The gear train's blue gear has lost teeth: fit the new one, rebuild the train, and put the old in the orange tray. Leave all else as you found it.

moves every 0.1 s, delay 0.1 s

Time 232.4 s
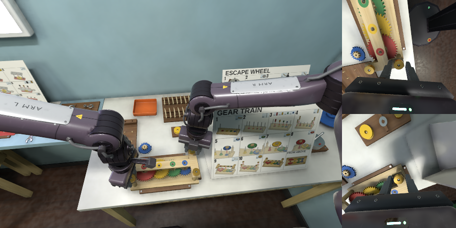C549 R519646322500600500599500484033e584548304 L462645295500600500491500400033e401535285 E494549

R500499498500442500500 L500500500500441500500
R500499499500442500500 L501499499501442500500
R500499499500441501500 L500499498500442500500
R500498499500441501500e494487500 L500500498500441500500e498509500
R500499498500442500500 L500500499500441500500
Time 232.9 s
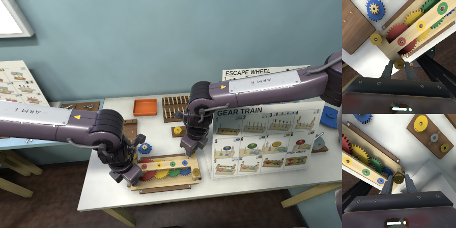C549 R519646322500600500559500581033e582543304 L462646295501600500585499448032e398542284 E494549

R500499499500442500500 L500499499500442500500
R500500499500442500500e491487501 L500499499500442500500
R500500499500442500500 L500500499500442500500
R500499499500442500500 L500500499500442500500
R501499498500442501500 L500499499500442500500e498507499
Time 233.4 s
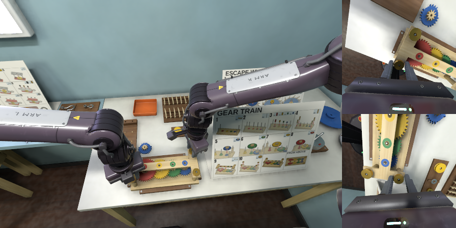C549 R519646322501600500454500589033e578535304 L462646295500600500585499553032e396547283 E494549

R500499499500445501489 L500499499500445500489
R500499499500463500500 L501499499500464500500
R500499499500488500500 L501500499500488500500
R501500499500520500500 L500500499500520500500
R500500499500546500500e505510501 L500500499500546500500e503492503
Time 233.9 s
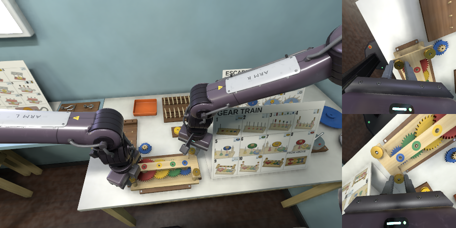C549 R519646322500600500412500547027e576530304 L463646295500600500540499592027e395550283 E494549

R500500499500557500500 L500500499500557501500
R500500499500559500500 L500500499500558500500
R500500499500559500490 L500500499500558500500e504490502
R500500499500559500500 L500500499500559500490
R500500499500558500500 L500500499501559500500
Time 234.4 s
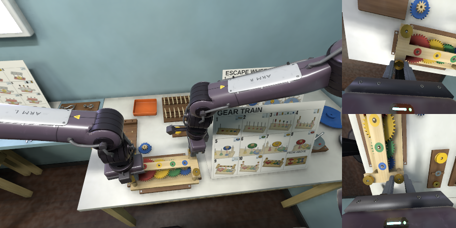C549 R519646322500600500499500600027e580537304 L463645295500600500600500509027e397545284 E494549

R500500499500558500500e503512501 L500500499501558500500
R500500499500558500500 L500500499500558500500
R500500499500558500500 L500500499500558500500e505488502
R500500499500559500500 L500500499500559500500
R500500499500559500500e502511500 L500500499501559500500
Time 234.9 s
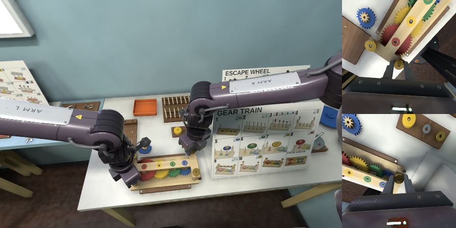C549 R519646322500600500589500546027e583544304 L463646295500600500553500415026e399540285 E494549

R500500499500558500500 L500500499501558500500
R500500499500555500510 L500500499501555500510
R500500499500536500505 L500500499501536500505e507491502
R500500499500512500500 L500499499500512500500
R500500499500480500500 L500499499500480500500
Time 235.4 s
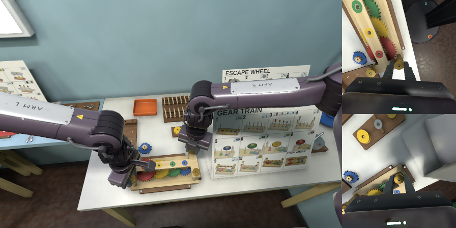C549 R519646322500600500593500462027e585550304 L463646295500600500469500405026e402535285 E494549

R500500499500454500500 L500499499500454500500
R500499499500443500500e493487502 L499500500500443500500
R500498499500442500500 L499500499500442500500
R500499499500442500500 L500500498500442500500
R500500498500442500500 L500499499500442501500
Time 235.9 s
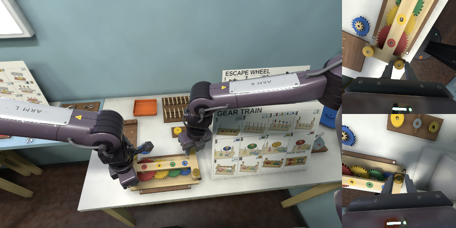C549 R519646322500600500588500548032e583545304 L462646295501600500554499416031e399540285 E494549

R500499499500441500500e493487501 L500499499500441501500e498508500
R500499499500441500500 L501500499500441500500
R500499498500442501500 L501499499500442500500
R500499498500442500500 L500499499500442500500
R501499499500442500500e489487501 L500500499500442500500e499508498
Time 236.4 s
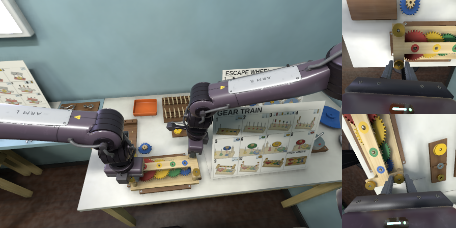C549 R519646322500600500496500600032e580539304 L463646295500600500599500511031e397545284 E494549

R500500499500442500500 L500500499500442500500
R500499499500442500500 L500499499500442500500
R500499499500445500490 L500500499500445500490
R500499499500464500500 L500500499500464501500
R500500499500489500500 L500499499500488501500
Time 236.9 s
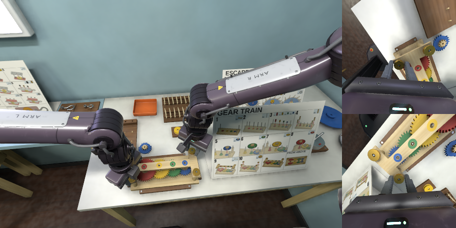C549 R519646322500600500412500547032e576531304 L463646295500600500541500591031e395550283 E494549

R501500499500520500500e500503501 L501499499500520500500e502493502
R501499499500545500500 L501499499500546500500
R500499499500556500500 L501499499500557500500
R500499499500559500500 L500499499500558500490e502491501
R500499499500559500490 L500499499500558500500
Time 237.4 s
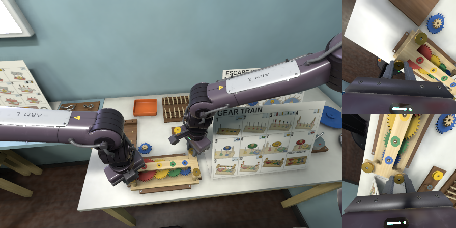C549 R519646322500600500456500590027e578534304 L463646295500600500586500551027e396548283 E494549

R500499499500558500500 L500499498500558500500
R500499499500558500500e506512500 L500499498500558500500e505489503
R501499499500558500500 L500499498500559500500
R501499499500558500500 L500499498500559500500
R501499499500559500500e504511500 L500499499500558500500e506489502
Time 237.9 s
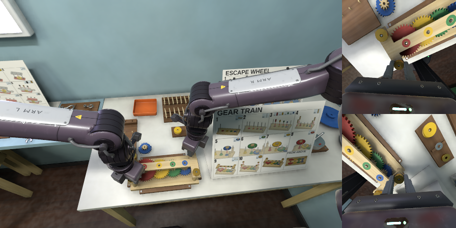C549 R519646322500600500560500580027e582541304 L463646295500600500584500446026e398542284 E494549

R500499499500559500500 L500499499500558500500
R500499499500558500500 L499499499500558500500
R500499499500558500500 L499499499500559500500e505488501
R500499499500555500510 L499499499500555500510
R500499499500536500505 L500499499500536500505
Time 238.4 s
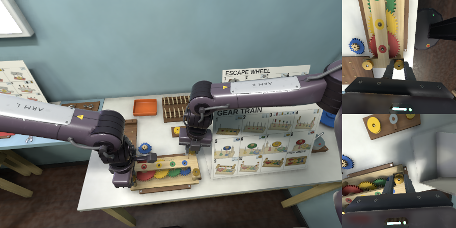C549 R519646322500600500598500482027e584548304 L463646295500600500490500401026e401537285 E494549

R500499499500516500500 L500499499500516500500
hold
hold
hold
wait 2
R500499499500475500500e497493501 L500499499500476500500
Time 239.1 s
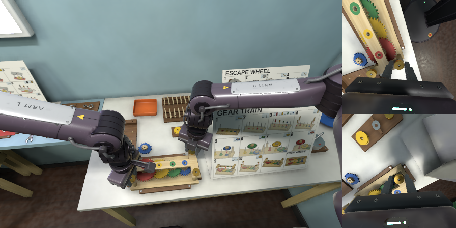C549 R519646322500600500591500460032e585550303 L463646295500600500467500406031e402535286 E494549

R500499499500451500500 L500499499500451500500e494509499
R500499498500443500500 L499500498500442500500
R500499499501442500500 L499500499501441500500
R501501498500442500500 L500500498500442500500e496511499
R500499498500441500500 L501499499500442500500
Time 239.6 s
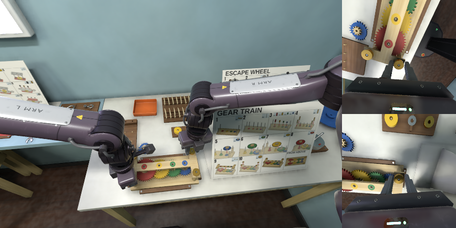C549 R519646322500600500593500538032e583545304 L462646295500600500545500411031e400540285 E494549

R500499499500441500500 L500499499500442500500
R500499499500442500500 L500500499500441500500
R500500499500442500500e492487501 L500500499500441500500e497509499
R500499499500442500500 L500499499500442500500
R500499499500442500500 L500499499500442500500
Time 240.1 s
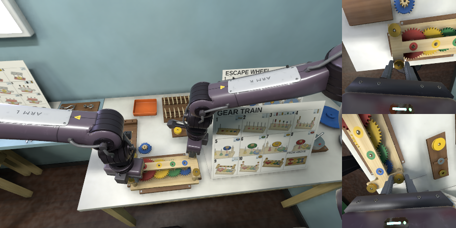C549 R519646322500600500507500600032e580539304 L462646295500600500600500501031e397545284 E494549

R500499499500441500500 L500500498500442500500e498508499
R500499499500441501500 L500500499500442500500
R501499499500446501490e490486499 L500499499500445501490
R501500499500464500500 L500499499500464501500
R500499499500488500500 L501500499500488500500
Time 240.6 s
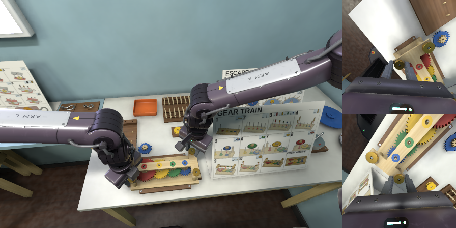C549 R519646322500600500415500553032e576531304 L462646295500600500547500588031e395550283 E494549

R500499499500519500500 L501500500500518500500
R500499498500543500500 L500499499500543500500
R500499498500553500500 L500499499500553500500e504491502
R500499499500555500500 L500499499500555500500
R500499499500555500490 L500499499501555500500
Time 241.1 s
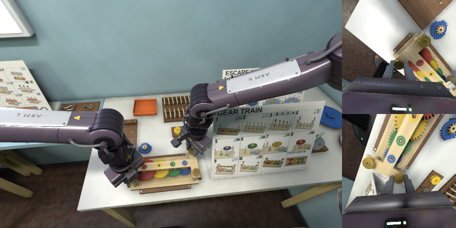C549 R519646322500600500443500582027e578534304 L462646295500600500578500563027e396548283 E494549

R500499499500555500500 L500499498501555500490e504489502
R500499499500555500500 L500499498500555500500
R500499499500556500500e502512501 L500499499500555500500
R500500499500556500500 L500499499500556500500
R500500499500556500500 L500499499500556500500
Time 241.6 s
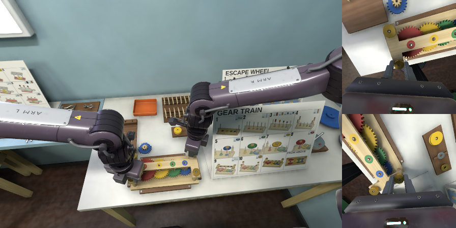C549 R519646322500600500541500591027e581541304 L462646295500600500594500466027e398543284 E494549

R500500499500556500500 L500499499500556500500e507489502
R500500499500556500500e502510500 L501500499500556500500
R501500499500556500500 L501500498500556500500
R500499499500552500500 L500500498500553500500
R500499499500533500500 L500499498500533500500
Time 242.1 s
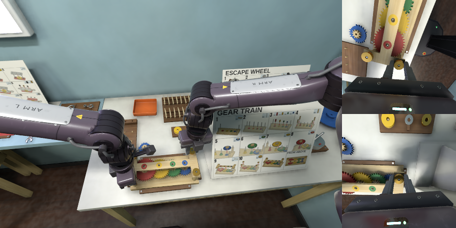C549 R519646322500600500599500511027e584547304 L462646295500600500518500402027e400537285 E494549

R500500499500512500500 L500499498500512500500
R500500498500503500500 L500499498500503500500
hold
hold
R500500498500513500500 L500499498500513500500
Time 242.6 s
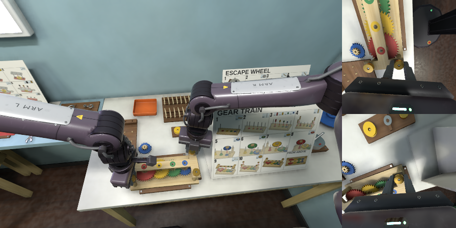C549 R519646322500600500598500482027e585549303 L462646295500600500489500401026e401536285 E494549

R500500498500524500500 L500499498500524500500
R500499499500518500500 L500499498500518500500
R500499499500507500511 L500499498500507500511
hold
hold
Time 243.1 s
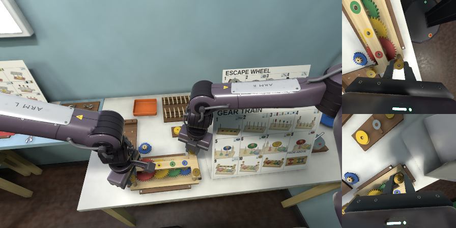C549 R519646322500600500592500460026e585550303 L462646295500600500468500405026e402535285 E494549

hold
hold
hold
hold
hold
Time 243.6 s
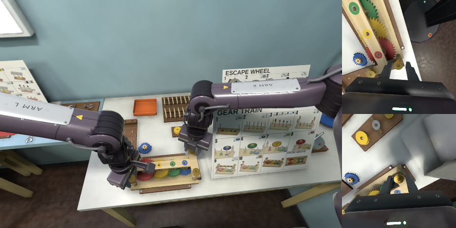C549 R519646322500600500591500460038e585550304 L462646294500600500467500406038e402535285 E494549

hold
hold
R500487499e499489500 L501485500500499500500
R500474498500499500500e498474499 L501472503500495500506
R497466492500492500500e494464498 L502474515500477500500
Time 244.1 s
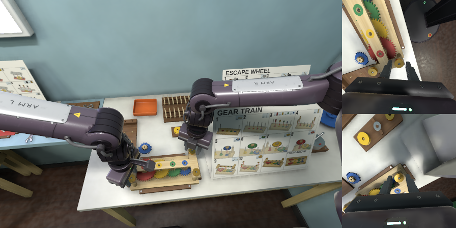C549 R519642322500600500592500460038e585548303 L463642295500600500468500405038e401534284 E494549

R494465483500482500500e494465496 L503485528500458500500
R489469473500468500500e493473497 L504494537500448500500e508505507
R485475465500457500500e487470497 L505498540500445500500e511508510
R484479462500455500500e484470497 L505499540500444500500e512511511
R486481464500459499500e486478498 L505499539500444500500
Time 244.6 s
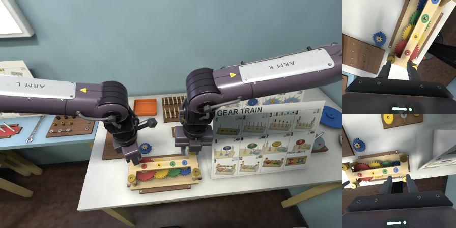C549 R514626310500600501599500513038e582530301 L465636313500600500550500414044e403533286 E494549

R489486472500469500500e489488499 L505499538501444500500
R493491481499479500500 L504502538501445500500
R496495491499489500500 L505515535500450500500
R499498497 L504528529500459500500
L502532516501476500500
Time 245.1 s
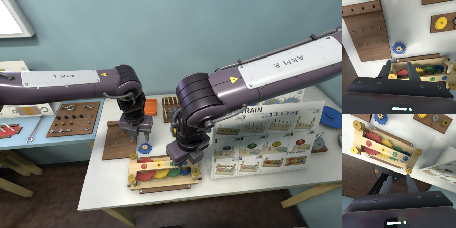C549 R509621299500600500584500554038e577523301 L467641334500600499600500496044e411542292 E494549

L501529505501492500500
L500517498501499500500
hold
hold
hold
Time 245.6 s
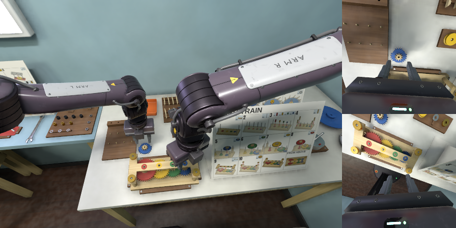C549 R509621299500600500585500553038e577523300 L468651336500600500599500510044e415550294 E494549

hold
hold
L500508499
L499518499
L499525499
